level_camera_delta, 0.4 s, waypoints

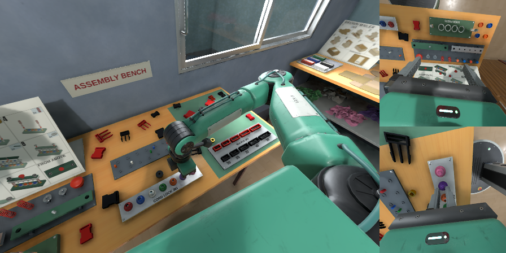R -26 520 244, 1 100 -1, 51 -1 -86, 15. L -502 286 54, 1 100 -1, -91 0 -42, 110. Base. Camera 572, 0 74 68, 100 0 0

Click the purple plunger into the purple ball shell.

R500501499500500500485 L500500500500500500500 B500500500
